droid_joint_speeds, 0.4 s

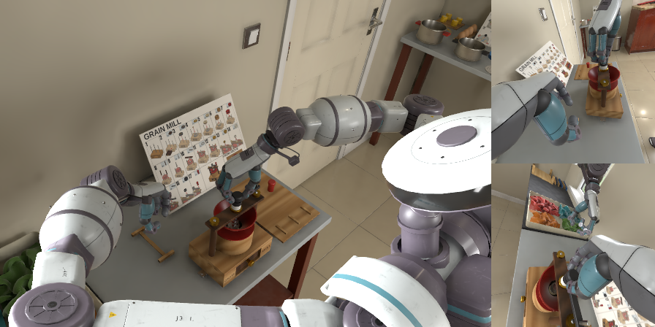R joints 96 56 -79 123 75 -58 12, 597 -88 1031, 0 0 -100, 55 84 -1, 23, tips 20 38 152, 34 81 154, 9 80 154. L joints 116 51 -108 98 124 -46 -26, 678 130 1003, -27 -14 -95, -47 88 0, 14, tips 24 -34 133, 26 -83 135, 9 -54 93. Torso joints 494. Base. Camera -22 675 1992, 47 -59 -65, -72 -69 11

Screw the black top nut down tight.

[-0.05, -0.02, 0.02, 0.15, -0.52, -0.21, 0.85, 0.95, 0.000, 0.006, -0.002, 0.001, -0.006, -0.003, -0.002, -0.003, -0.003, 0.00, 0.00, 0.00, -0.01, 0.00, 0.00, 0.00, 0.88, 0.000, 0.000, 0.000, 0.000, 0.000, 0.000, 0.000, 0.000, 0.000, 0.000, 0.000, 0.000, 0.000]
